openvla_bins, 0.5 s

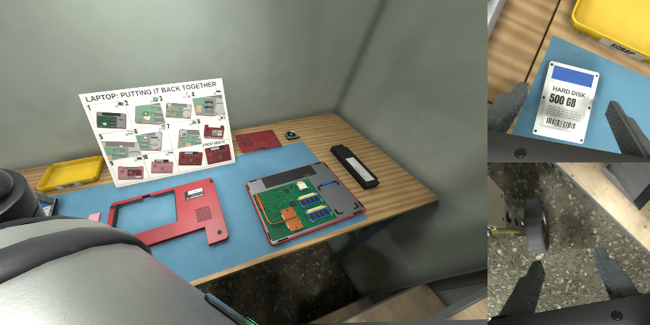R 212 785 433, 12 60 79, 94 19 -28, 60. L -610 128 488, -17 38 91, 89 -34 31, 92. Base. Head 28 47. Camera 1350, 0 -68 -73

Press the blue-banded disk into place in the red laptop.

128 128 128 128 128 128 138 129 142 142 128 131 131 187 128 128 128 128 128
